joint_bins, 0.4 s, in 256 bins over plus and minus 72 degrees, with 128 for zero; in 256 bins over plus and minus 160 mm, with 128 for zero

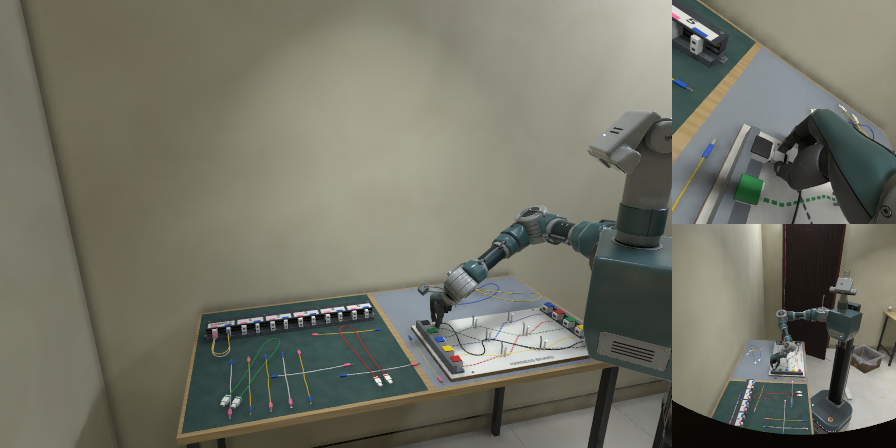R joints 82 50 -111 112 37 -86 126, 520 -230 39, 8 -1 -100, 64 -76 6, 1, tips 12 37 124, 16 60 126, 7 45 63, -10 43 56, -22 42 51. Torso joints 696. Base. Camera 89 929 745, 55 -78 -29, -82 -57 -2

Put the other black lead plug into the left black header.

128 132 127 130 128 131 125 7 120 106 138 125 151 138 128 128 128 128 128 128 128 128 128 128 128 128 128
